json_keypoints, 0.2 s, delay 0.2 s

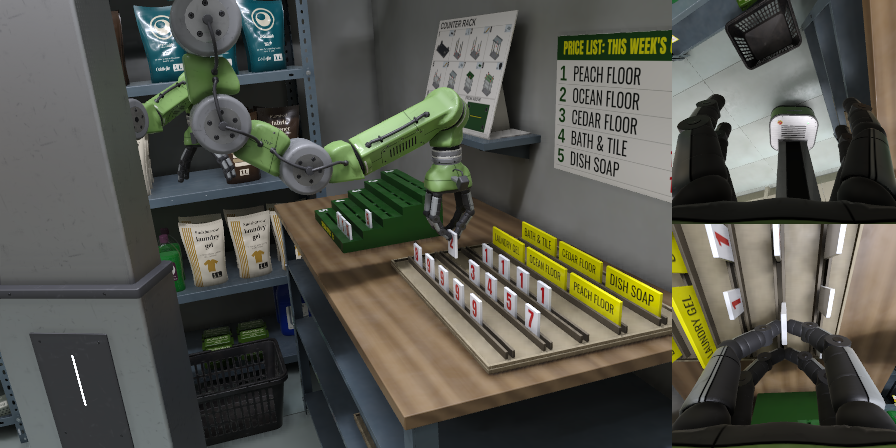R 289 -589 101, 0 0 -100, -40 92 0, 1, tips 18 -8 147, 18 9 147, -18 6 146, -18 -5 146. L 639 101 167, 0 0 -100, 0 -100 0, 126, tips 18 74 147, 18 -74 147, -18 -74 147, -18 74 147. Base. Camera -852 -596 503, 93 20 -31, 18 -98 -9
{"right": {"points": [289.2, -589.2, 221.2, 293.6, -598.9, 101.2, 285.3, -579.9, 101.1], "thumb": [18.4, -7.8, 146.6], "index": [18.4, 8.9, 146.8], "middle": [-18.4, 6.1, 145.7], "ring": [-18.4, -5.0, 145.6]}, "left": {"points": [638.9, 101.0, 287.5, 638.7, 28.3, 167.2, 638.8, 174.4, 167.7], "thumb": [18.4, 74.0, 146.6], "index": [18.4, -74.1, 146.5], "middle": [-18.4, -74.1, 146.5], "ring": [-18.4, 74.1, 146.5]}, "base": [0.0, 0.0, 0.000]}

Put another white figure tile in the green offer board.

{"right": {"points": [353.0, -530.8, 258.3, 357.1, -540.0, 138.3, 349.1, -521.7, 138.3], "thumb": [18.4, 2.8, 141.9], "index": [18.4, -7.2, 139.3], "middle": [-18.4, -6.9, 139.9], "ring": [-18.4, 7.8, 139.2]}, "left": {"points": [639.1, 102.0, 287.1, 639.0, 29.2, 167.0, 639.1, 175.3, 167.3]}, "base": [0.1, 0.0, 0.000]}
